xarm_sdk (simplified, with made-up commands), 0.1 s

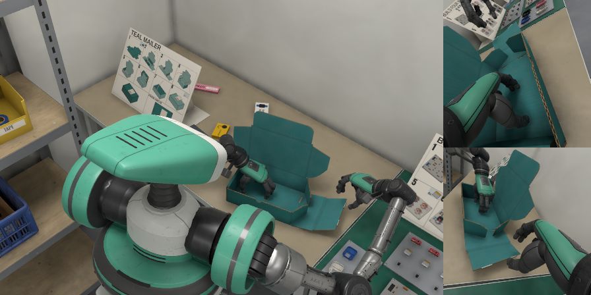R 512 -355 124, 0 28 -96, 65 73 21, 45, tips 15 17 125, 23 77 125, 7 77 125, -10 40 66, -21 39 60. L 490 -58 17, 1 0 -100, -22 98 0, 66, tips 15 -7 124, 24 -86 125, 6 -89 125, -10 -41 65, -21 -39 59. Base. Camera -517 -415 1269, 64 31 -70, 44 -90 0
right.set_servo_cartesian([512.0, -355.2, 124.1, 167.4, -10.4, 140.8])
right.set_gripper_position(396)
right.move_thumb(14.8, 16.9, 124.7)
right.move_index(23.3, 76.7, 125.3)
right.move_middle(6.7, 76.7, 125.1)
right.move_ring(-9.7, 40.1, 66.4)
right.move_little(-21.5, 38.8, 59.7)
left.set_servo_cartesian([490.4, -57.7, 16.9, -179.7, 0.3, -167.4])
left.set_gripper_position(584)
left.move_thumb(15.0, -6.7, 124.1)
left.move_index(23.6, -86.2, 125.3)
left.move_middle(6.1, -89.1, 124.7)
left.move_ring(-9.7, -40.7, 65.0)
left.move_little(-21.3, -38.8, 58.7)
base.move(0.0, 0.0, 0.0)

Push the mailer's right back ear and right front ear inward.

right.set_servo_cartesian([510.7, -334.3, 121.2, 171.3, -8.7, 131.2])
right.set_gripper_position(395)
right.move_thumb(14.8, 17.2, 124.2)
right.move_index(23.4, 76.5, 125.3)
right.move_middle(6.7, 76.6, 125.1)
right.move_ring(-9.8, 40.7, 65.8)
right.move_little(-21.3, 38.8, 59.8)
left.set_servo_cartesian([490.0, -55.4, 7.7, -180.0, 0.1, -167.3])
left.set_gripper_position(603)
left.move_thumb(15.1, -5.5, 123.9)
left.move_index(23.7, -88.5, 125.4)
left.move_middle(6.0, -88.1, 124.9)
left.move_ring(-9.9, -40.8, 64.2)
left.move_little(-21.0, -38.7, 58.8)
base.move(-0.1, -0.1, 0.0)
